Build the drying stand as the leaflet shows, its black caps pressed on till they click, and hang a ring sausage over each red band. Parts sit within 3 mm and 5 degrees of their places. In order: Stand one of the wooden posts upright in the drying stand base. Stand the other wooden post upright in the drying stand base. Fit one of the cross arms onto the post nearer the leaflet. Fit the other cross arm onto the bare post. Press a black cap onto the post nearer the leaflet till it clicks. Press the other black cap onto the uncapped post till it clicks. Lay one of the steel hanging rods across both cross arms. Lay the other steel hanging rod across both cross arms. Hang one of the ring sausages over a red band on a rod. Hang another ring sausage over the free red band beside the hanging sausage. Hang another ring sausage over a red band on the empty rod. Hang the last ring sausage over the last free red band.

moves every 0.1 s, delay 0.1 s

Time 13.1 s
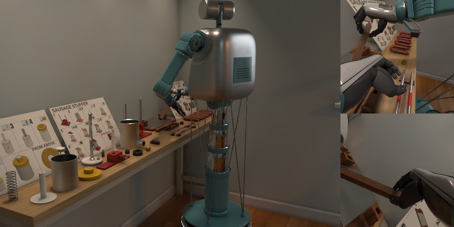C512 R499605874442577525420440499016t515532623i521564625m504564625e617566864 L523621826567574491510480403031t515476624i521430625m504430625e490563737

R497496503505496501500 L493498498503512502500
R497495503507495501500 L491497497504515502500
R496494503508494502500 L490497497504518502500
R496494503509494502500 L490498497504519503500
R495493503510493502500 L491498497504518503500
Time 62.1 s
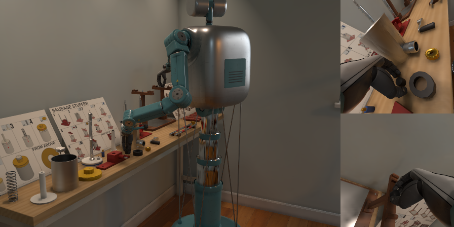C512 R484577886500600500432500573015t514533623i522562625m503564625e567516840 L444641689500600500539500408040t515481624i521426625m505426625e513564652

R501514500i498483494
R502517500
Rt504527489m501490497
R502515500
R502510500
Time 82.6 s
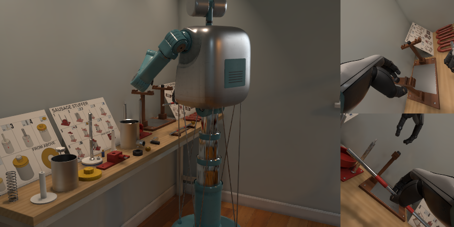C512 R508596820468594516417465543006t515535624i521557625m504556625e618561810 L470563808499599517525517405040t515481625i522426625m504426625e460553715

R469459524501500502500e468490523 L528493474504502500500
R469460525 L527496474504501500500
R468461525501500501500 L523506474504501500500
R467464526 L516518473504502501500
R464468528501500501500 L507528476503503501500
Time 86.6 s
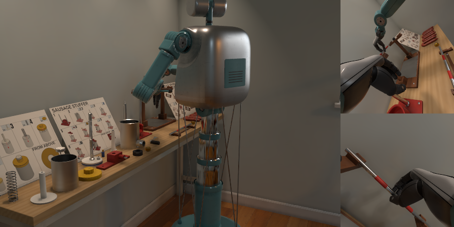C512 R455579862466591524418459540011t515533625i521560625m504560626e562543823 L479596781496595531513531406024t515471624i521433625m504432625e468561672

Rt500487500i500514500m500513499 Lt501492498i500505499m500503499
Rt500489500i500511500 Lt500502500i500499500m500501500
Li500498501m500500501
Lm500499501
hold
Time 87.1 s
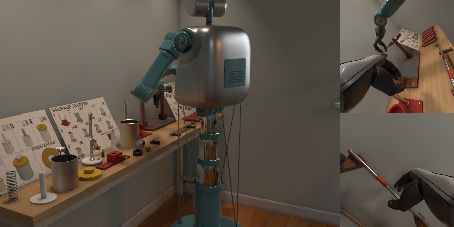C512 R455579862466591524418459540037t515521624i521573625m504573625e562543823 L479596781496595531513531406023t515471624i521433625m504434625e468561672

R502496499 L499503498499499499500
R505487497 L498509494498496498500
R509477493499501500500 L497515489497492497500
R513468489498503500500 L496521483496489496500
R513470488497507500500 L495525478495488495500
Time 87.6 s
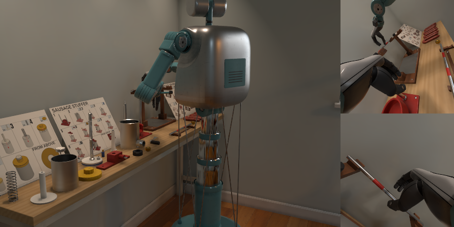C512 R458572860466591523419459542038t515520624i521573625m504573625e565543825 L478600777497596527521527406025t515473624i521433625m504433625e470561670

R510480489495512500500 L495526475494486495500e516502484
R508491490493515500500 L495525474494485495500
R508496490492516501500 L497523473494486494500
R509497490492516501500 L498522471494486494500
R510499489493516500500 L498520470494486495500
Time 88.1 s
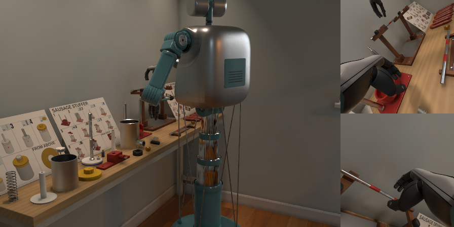C512 R464565854471593520432465564038t515520624i521573625m504573625e566546823 L476613763502599517547514413025t515473624i521433625m504433625e479563662

R509499489493516500500e494505492 L499517470494486495500
R509500490493515500500 L499515470494487495500
R508500492494512500500 L499511475495489496500
R506500494496509500500 L500507481497492497500
R504500496498506500500 L500504489498495498500
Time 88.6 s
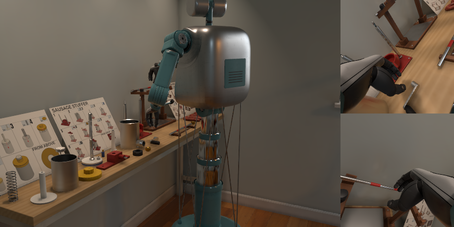C512 R469564849475595516452474584038t515520624i521573625m504573625e562549817 L476622747508599509567501426025t515473624i521433625m504433625e488561652

hold
L500501499
hold
hold
R500497500e498501493 L500497500e507500501
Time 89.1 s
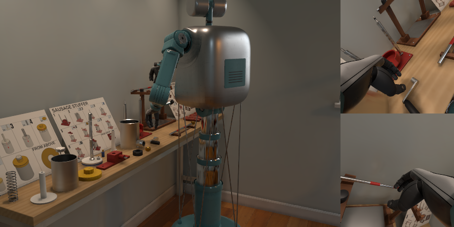C512 R469564849475596516454474585038t515520624i521573625m504573625e562550817 L475622746509599508568500427025t515473624i521433625m504433625e488561652

R500490500e493502480 L500491501e522497501
R500484499e490498470 L500484501e532493502
R500482499e489494468 L501482500e534490504
R500487500e489495470 L500486499e531492505
R500495500500500500500e490500475 Le525498505
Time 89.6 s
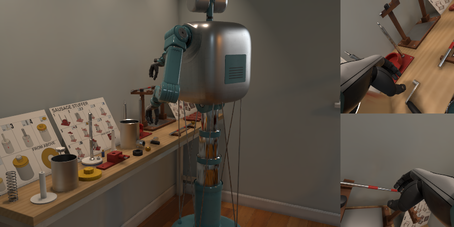C512 R469557848475596515454474585038t515520624i521573625m504573625e558549807 L476615746509599508568500427025t515473624i521433625m504433625e499559653

Re494502485
hold
hold
R500500500
B502497500
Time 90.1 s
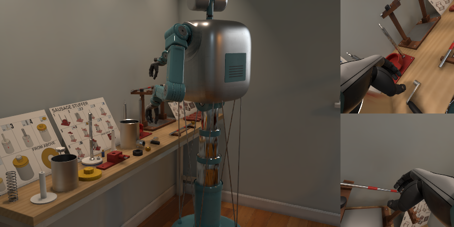C512 R469557848475596515454474585038t515520624i521573625m504573625e556549800 L475615746509599508568500427025t515473624i521433625m504433625e505558654

B505489500
B510479500
B515468501
B519459501
L501500502 B522453501
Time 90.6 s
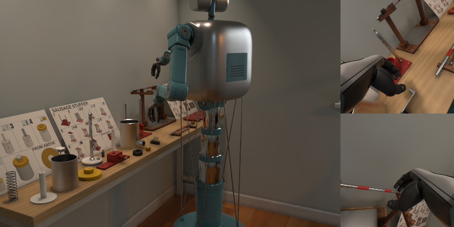C512 R473557859475596516454474585038t515520624i521573625m504573625e559549808 L480615757509599508568500427025t515473624i521433625m504433625e509558663

B525448500
B527444500
B528442501
B527443501
R500500500 B526445501
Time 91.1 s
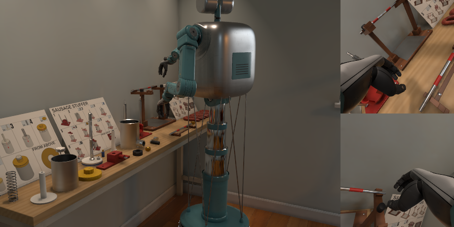C512 R487557894475596515453474585038t515520624i521573625m504573625e574549845 L494615791509599507568499427025t515473624i521433625m504433625e524558699

B524450501
B521456501
B517464500
B513472500
B509482500
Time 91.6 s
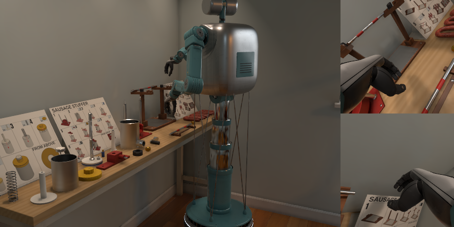C512 R496557916475596515453474585038t515520624i521573625m504573625e582549866 L502615814509599507569499427025t515473624i521433625m504433625e532558720

hold
hold
hold
hold
hold
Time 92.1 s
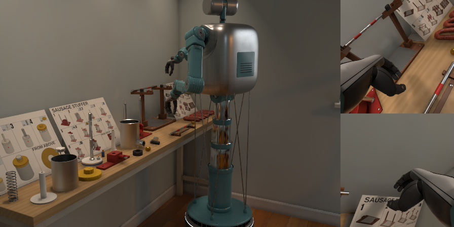C512 R496557918475596515453474584038t515520624i521573625m504573625e584549870 L503615816509599508569500427025t515473624i521433625m504433625e534558724

hold
hold
hold
R499501490498503499500e498498500 L496501498500500498500
R499505480495506497500e495497499 L492501496499500497500
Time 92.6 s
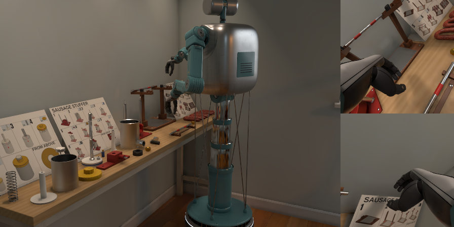C512 R497557918475596515454475585038t515520624i521573625m504573625e584549870 L503615816509599508569499427025t515473624i521433625m504433625e534558724

R499511472492510496500e493496498 L487501493498499495500
R502518469490513495500e494497498 L484502492497498493500
R508526474489515496500e498499500 L484504494496498492500
R514533483489516496500e503501502 L487505497494498491500
R519540493490517496500e509503507 L494506503492497492500
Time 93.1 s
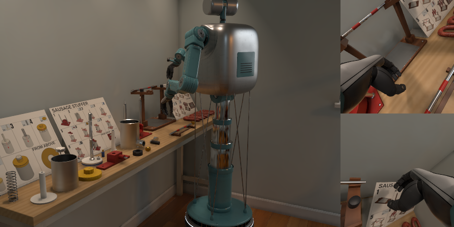C512 R499567904484599504472492596038t515520624i521573625m504573625e582548870 L497616813520598503570488429025t515473624i521433625m504433625e525557724

R522545498491518497500e514504512 L502507509491497494500
R526548501492518499500e519507512 L513507511491495496500
R529548501493518501500e521512502 L521506508492494499500
R532547496495517503500e524518490 L527503501494492502500
R534546490498517504500e528522483 L530501495495491503500
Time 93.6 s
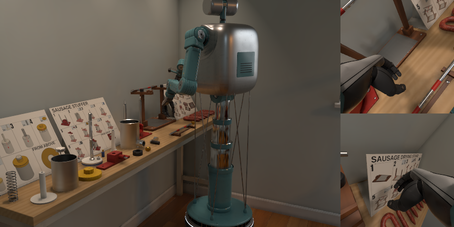C512 R512591903485599494505507600038t515520624i521573625m504573625e589551873 L502620816528596491574472439025t515473624i521433625m504433625e525562734

R535542483502517506500e532523478 L531501490496490504500
R535538477505516508500e535522474 L529502489497490505500
R536535474507515509500e537520471 L526508490498492505500
R535534473508515509500e534516471 L520515492498494504500
R528538477507512508500e524511475 L511520495
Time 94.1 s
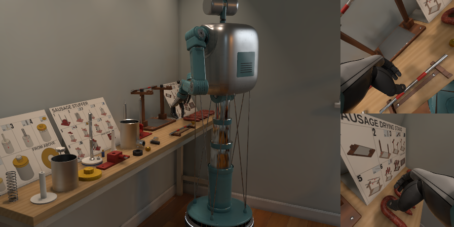C512 R531612893472596506533503594038t515520624i521573625m504573625e607563861 L517622811522597489585475453025t515473624i521433625m504433625e541562733

R519542483506508506500e513506480 L504520498
R510537491503504503500e503502488 L500516500
R503526497e496500495 L499511501
R500514499e496500499
L500502500500499500500
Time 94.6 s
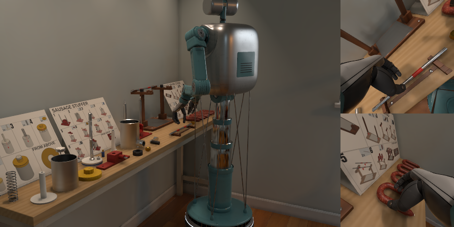C512 R537630887466593516543500591038t515520624i521573625m504573625e613566853 L518630810521597489586476455025t515473624i521433625m504433625e544562734

R500500500
hold
hold
hold
hold
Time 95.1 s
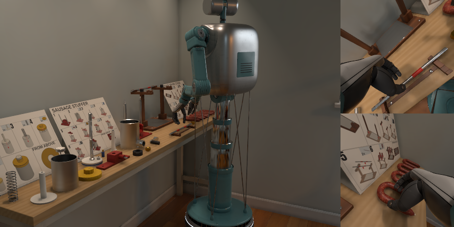C512 R537630887466593516542500591038t515520624i521573625m504573625e613566853 L518630810522597489586476456025t515473624i521433625m504433625e544562734

hold
hold
L500500499
hold
hold
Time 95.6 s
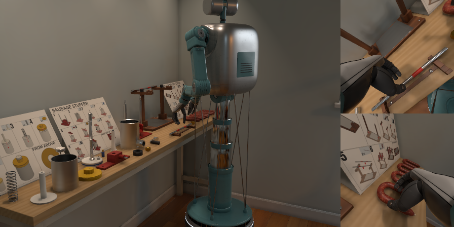C512 R537630887466593516542500591038t515520624i521573625m504573625e613566853 L518630810521597489586476456025t515473624i521433625m504433625e544562734

hold
R500507501 L499511499500501500500
R500514501 L499521498
R501521501 L499525498
R501524500 L500522499e492502504
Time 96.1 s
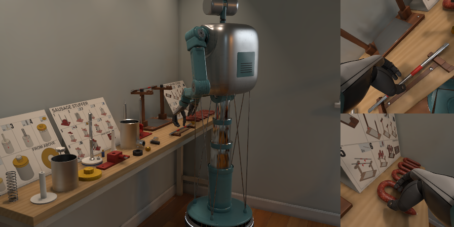C512 R537634887466593516542500591038t515520624i521573625m504573625e612565853 L518636810521597489586476455025t515473624i521433625m504433625e544562734

R500521500 L500513500e491501502
R499514500
R500507500
hold
R501501500
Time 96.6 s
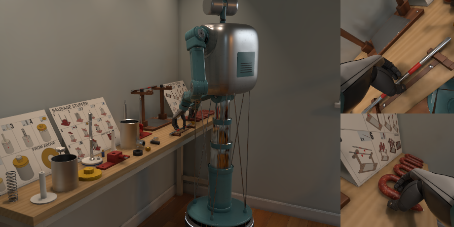C512 R538641887466593516542500591038t515520624i521573625m504573625e608565852 L518641809521597489586476455025t515473624i521433625m504433625e541563736

hold
Rt500504500i500498500m500498500 Lt500498500i500503500m500503500
Rt500506500i500496500m500495500 Lt500496500i500505500m500505500
Ri500496500 Lt500496500i500505500m500505500
Rt500505500i500496500m500495500 Lt500496500i500506500m500505500
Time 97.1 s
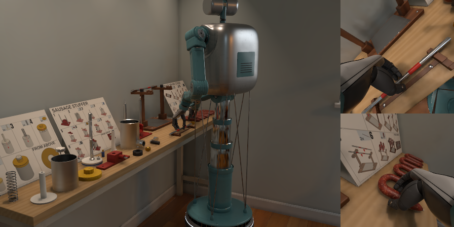C512 R538642887466593516542500591029t515525624i521570625m504569625e608565852 L518641809521597489586476455018t515470624i521437626m504438625e541563735

Rt500504500i500496500m500495500 Lt500497500i500506500m500505500
Rt500504500i500496500m500495500 Lt500497500i500506500m500505500
Rt500499500i500496500m500495500 Lt500497500i500506500m500505500
Ri500496500m500501500 Lt500501500i500503500m500506500
Rt501505499i500499500m500499500 Lt500495499i500505498m500502499
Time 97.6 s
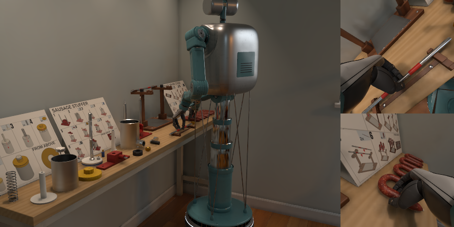C512 R538642887466593516542500591024t515526625i521565625m504564626e608565852 L518641810521597489586476455009t515468624i521443626m504443626e541563736

Rt501514497i500496499m500497499 Lt501487496i499508496m500503497
Rt502520495i500492497m500494498 Lt502481493i499511494m500505496
Rt502519494i499489496m500493497 Li499511495
Rt502519494i499488496m500492497 L500498500t502483494i499513495m501507497
R499498500 L500488500
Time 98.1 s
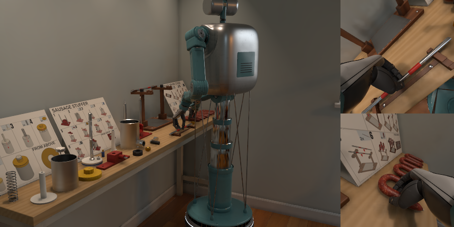C512 R538642887466593516542500591020t515530624i521564625m504565625e608565852 L518641809521597489586476455007t515465624i521444625m504443625e542563736

R499495500 L499476500
R500493500t501517495 L496463503501500500500
R501492500 L491453507502500500500
R500490500 L481452513504501501500
R500488500 L474455518506501502500e481503506
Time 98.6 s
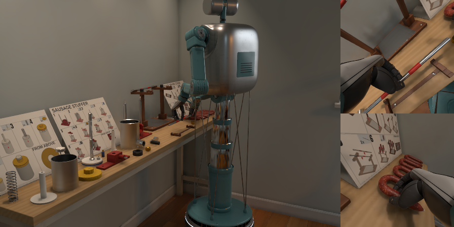C512 R538638887466593516542500591019t515530624i521564625m504564625e610565852 L514621812521598492586478454007t515465624i520444625m505444625e540562733

R500487500 L471457522506501503500
R500486501 L471456523506500504500
R500484500 L475454523505500506500
R500483500 L479453523504499508500
R501483501 L483452523503498510500
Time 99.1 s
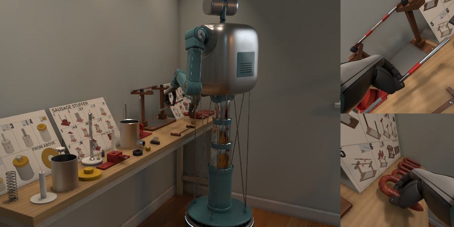C512 R538631887466593516542500591019t515530624i521564625m504564625e612566852 L501600823513599501587489452007t515465624i520444625m505444625e532564739

R501484504e506500506 L485451524502498511500e486505534
R502487506500500501500 L486451525502499513500e481503536
R502490508499499501500 L485453526503499514500e470498536
R502491508498498501500 L481457529504499515500e469495534
R499491506 L478464531505499515500e476494532
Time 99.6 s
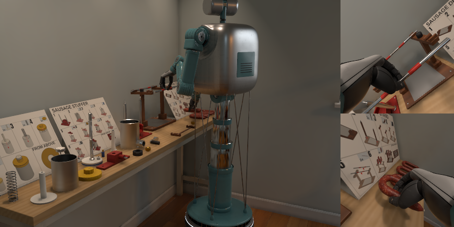C512 R539624890465593514542502591019t515530624i521564625m504564625e616566855 L492574837490599507588512454007t515466624i520444625m505444625e523566757

R498492504499498500500 L478479531506500513500e485495522
R498494502 L479494527506500512500e490497510
R498495501499499501500t500517495 L487509516504500508500
R499496500 L495518505
L500514499
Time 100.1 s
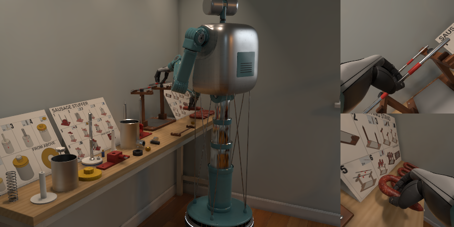C512 R537621891464593511539504592019t515530624i521564625m504564625e617565857 L481569850471595514584532457007t515466624i520444625m505444625e515564767

R500499500
hold
hold
L500500500
hold
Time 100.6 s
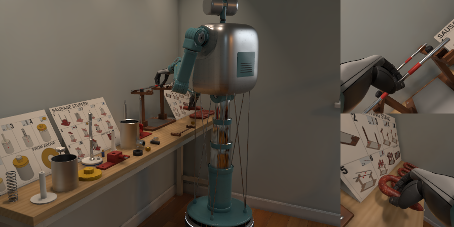C512 R537621892464593511539504592019t515530624i521564625m504564625e617565857 L481571850471595515584533457007t515466624i520444625m505444625e516564765

hold
hold
hold
R500499499
hold
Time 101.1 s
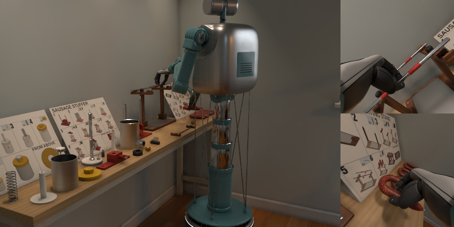C512 R537621891464592511539504592019t515530624i521564625m504564625e617565857 L481572850471595515584533457007t515466624i520444625m505444625e516564765

hold
hold
L500505500501502499500
L499510499501503499500
L499512498501503500500
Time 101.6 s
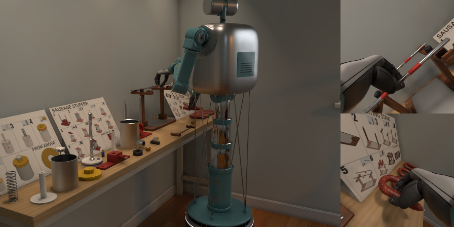C512 R537621891464592511539504592019t515530624i521564625m504564625e617565857 L481574850472595516583532455007t515466624i520444625m505444625e515564763

L500511499t501483494i500512496m500505498
L501509500500500500500
R500500500 L500507500
L500504500
Rt499517495
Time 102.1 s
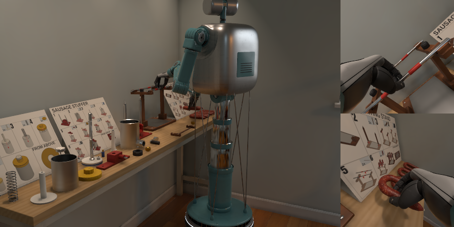C512 R537621891464593511539504592019t515530624i521564625m504564625e617565857 L481578849472595516583533454007t515465624i521444626m504444625e516564760

hold
hold
Lt500491498i500506498m500503499
L500500500t501500500i500501500m500501500
Lt500501500i500499500m500499500
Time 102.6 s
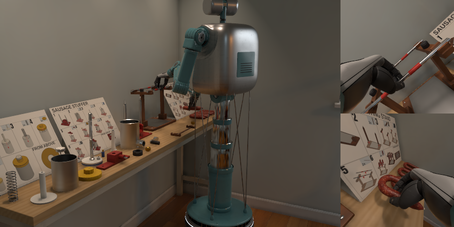C512 R537621891464592511539504592019t513530624i521564625m504564625e617565857 L481578849472595517583533454008t515466624i521444626m504443625e516564760

Lt500501500i500498500m500498500
Lt500501500i500498500m500497500
Lt500502500i500497500m500497500
Lt500509500i500490500m500490500
Lt500513500i500485500m500486500
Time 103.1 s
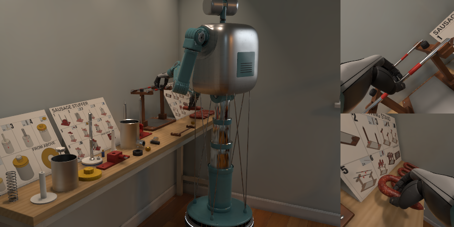C512 R537621891464592511539504592019t513530624i521564625m504564625e617565857 L481578849472595517583533454014t515469624i521440626m504440626e516564760

Lt500510500
Rt502517495m501492497 Lt500504500i500493499
Lt500501500
hold
hold
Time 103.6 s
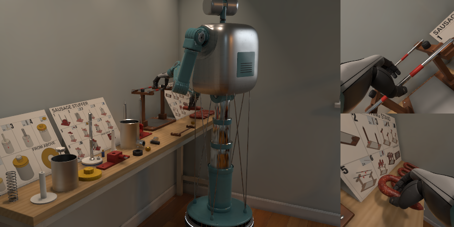C512 R537621891464592511539504592019t514530624i521564625m504564625e617565857 L481578849472595517583533454038t515480624i521427625m504427626e516564760

hold
R501499499500499501500 L502494499
R502498498500497503500 L505484497
R504497497499494507500 L509475498500502500500
R507496497498492510500 L514470501500506500500e493498508
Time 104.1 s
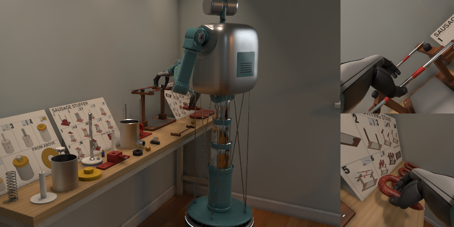C512 R538620890459591509535507594019t514530624i521564625m504564625e621566857 L483572849472595517582533453039t515480624i521426625m504427626e516564762

R508496496498491512500 L517475506500512501500
R507495495498490513500 L516487513499516501500
R507495494498489513500 L515497517499519501500
R508495495498489513500 L514501519500519501500
R508495494497489513500 L514503519501519501500
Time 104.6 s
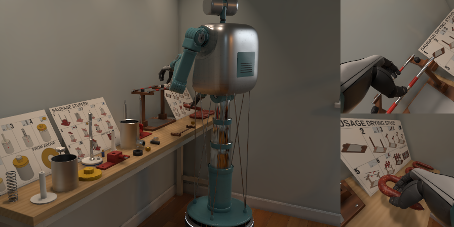C512 R541618888441580497516516597019t514530624i521564625m504564625e635564860 L491566855476594523567533434039t515480624i521426625m504427626e512563763

R508495494497489514500 L513503518501520501500
R508495493497490514500 L513503517500520501500
R508494492497490513500 L512503517500520501500
R508494492497489513500e522489508 L511503517501519501500
R508494491498489513500e520489506 L511503516501519501500
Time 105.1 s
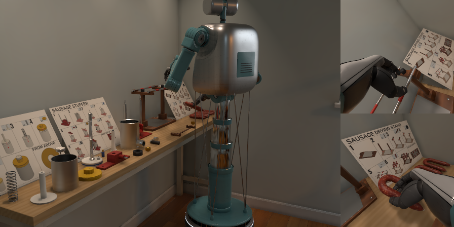C512 R544614883424561478490522597019t514530624i521564625m504564625e652558865 L499567866484594531536535414039t515480624i521426625m504427626e503559763

R509494490497489513500 L511502515501520502500
R509492489497489513500 L510502514502520502500
R508492490496489513500 L511502512502519502500
R506492492496488512500 L514502510502519502500
R504492495496488511500 L519502506502519503500
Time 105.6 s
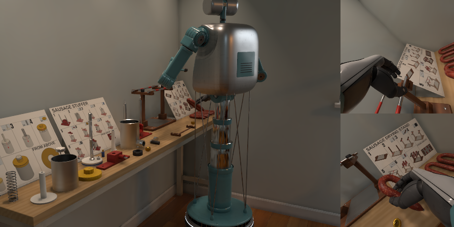C512 R548610877419543461468523592019t514530624i521564625m504564625e659555864 L505568872491592537506538408039t515480624i521426625m504427626e495555764

R503492496496487511500 L523502502502519503500
R502493497496487511500 L529501497502519503500
R501492498496487511500 L534501491502520503500
R501492499495487511500 L541502485502520503500
R500492500495487510500 L545502481502519503500
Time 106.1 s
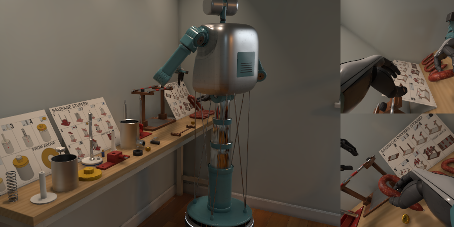C512 R549605875424523439443521579019t515530624i521564625m504564625e660554867 L520569871500591542471540413039t515480624i521426625m504427626e489550764

R500492500496487510500 L545507483502517502500
R499492501496488509500 L540515490502515502500
R499494500497490508500 L529520498501511501500
R499496501498493506500 L514521505
R499497500498495503500 L504516507500501500500
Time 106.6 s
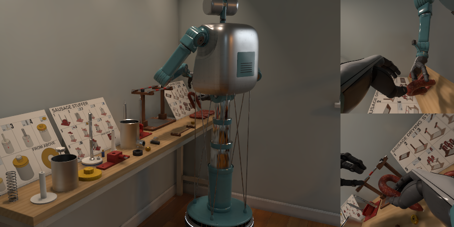C512 R550601874437506423424514563019t515530624i521564625m504564625e652555873 L540577867507589544448541425039t515480624i521426625m504427626e490551764

R499498500499498501500 L501508503
hold
hold
hold
hold
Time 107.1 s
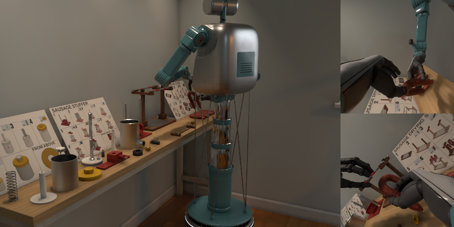C512 R550600874438505422423514562019t515530624i521564625m504564625e651555874 L540579867507589544448541425039t515480624i521426625m504427626e491552765

hold
hold
L500511504501500500500
L500521508502501499500
L501524510
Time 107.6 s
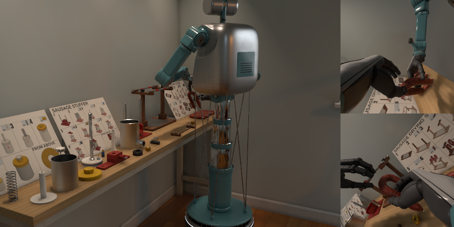C512 R550600874438505422423514562019t515530624i521564625m504564625e651555874 L540582869507589545448542426039t515480624i521426625m504427626e492552765

L502520509501500500500
L502512505
L501504501
L500500500
hold
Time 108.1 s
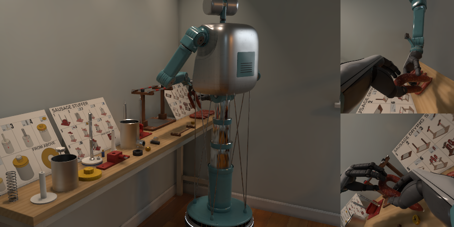C512 R550600874438505422423515562019t515530624i521564625m504564625e651555874 L541589872508588546448543426039t515480624i521426625m504427626e494553767

Lt500497500i500502500m500503500
Lt500494500i500504500m500506500
hold
Lt500495500i500504500m500506499
Lt500496500i500504500m500506499
